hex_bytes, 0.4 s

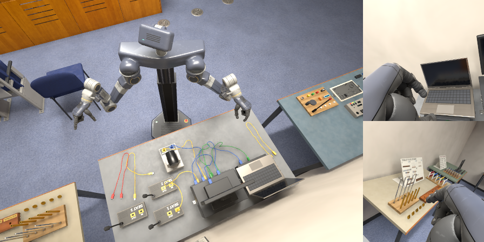R -579 1002 454, -1 88 -47, -70 -34 -63, 71, tips 15 -12 123, 15 105 124, 7 44 74, -10 40 66, -22 39 59. L 361 999 489, 4 88 -47, -75 34 57, 17, tips 15 -24 124, 16 -69 125, 6 -44 74, -10 -40 66, -21 -39 59. Base. Camera 1477, 0 90 43, 100 0 0

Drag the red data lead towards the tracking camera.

8567A087886D81074D7507FE8CC8087FF731801800800800800800800800800800800800800800800800D27800800800800800800800800800800800800800800800800800800
